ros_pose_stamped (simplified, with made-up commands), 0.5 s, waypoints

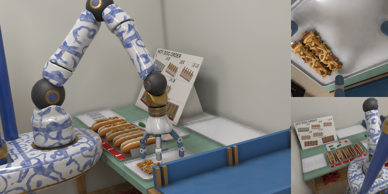R 348 -224 28, -1 0 -100, 47 -88 0, 130, tips 0 -73 147, 63 37 147, -63 36 147. Base. Camera -301 -1544 609, 41 88 -24, 89 -44 -9
pose: {position: {x: 0.3479, y: -0.2242, z: 0.0276}, orientation: {x: -0.971, y: -0.240, z: 0.003, w: 0.000}}
gripper: {position: 0.1303}
thumb: {thumb_x: 0.0000, thumb_y: -0.0734, thumb_z: 0.1469}
index: {index_x: 0.0630, index_y: 0.0366, index_z: 0.1469}
middle: {middle_x: -0.0635, middle_y: 0.0364, middle_z: 0.1470}
base: {forward: 0.0000, left: 0.0000, turn_left: 0.000}

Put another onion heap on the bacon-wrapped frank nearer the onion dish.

pose: {position: {x: 0.3483, y: -0.2244, z: 0.0195}, orientation: {x: -0.971, y: -0.239, z: 0.001, w: -0.003}}
gripper: {position: 0.1296}
thumb: {thumb_x: 0.0000, thumb_y: -0.0714, thumb_z: 0.1469}
index: {index_x: 0.0628, index_y: 0.0361, index_z: 0.1469}
middle: {middle_x: -0.0625, middle_y: 0.0359, middle_z: 0.1470}
base: {forward: 0.0000, left: 0.0001, turn_left: 0.000}
